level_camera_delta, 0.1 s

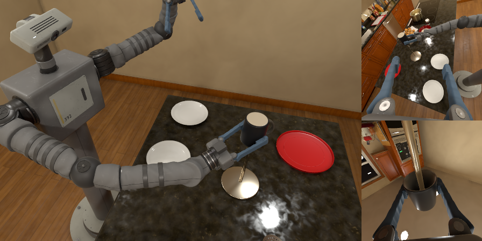R 248 610 592, 85 -30 43, -45 0 89, 77. L 11 398 970, 17 60 -78, -91 40 10, 124. Camera 922, 0 69 73, 100 0 0

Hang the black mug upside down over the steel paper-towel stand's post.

R500519500500500500490 L500500500
